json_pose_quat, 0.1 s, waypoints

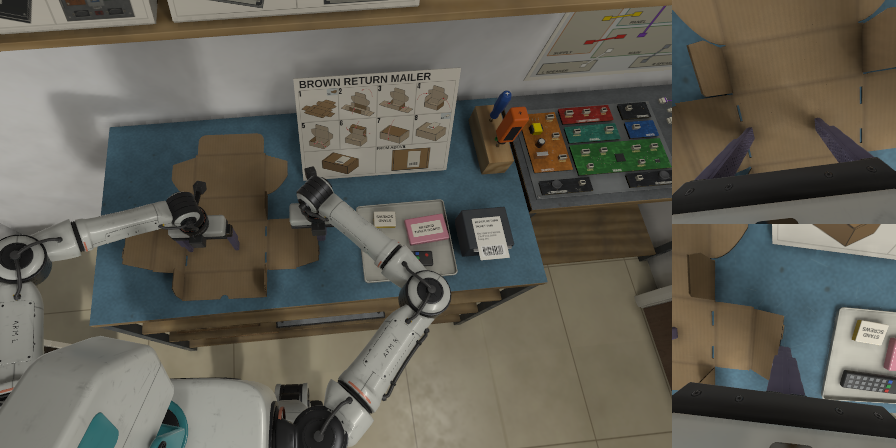R 501 -245 60, 0 -2 -100, 1 -100 2, 0. L 494 48 15, 0 0 -100, 1 -100 0, 113. Base. Camera 123 -264 1141, 35 -2 -94, -3 -100 1
{"right": {"position": [0.501, -0.245, 0.060], "rotation": [0.012, 1.000, 0.005, 0.000], "gripper": 0.000}, "left": {"position": [0.494, 0.048, 0.015], "rotation": [0.001, -1.000, -0.007, -0.001], "gripper": 0.113}, "base": [0.000, 0.000, 0.000]}

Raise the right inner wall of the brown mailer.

{"right": {"position": [0.502, -0.227, 0.065], "rotation": [0.009, 1.000, 0.008, 0.003]}, "left": {"position": [0.494, 0.048, 0.001], "rotation": [0.008, -1.000, -0.007, 0.001], "gripper": 0.114}}
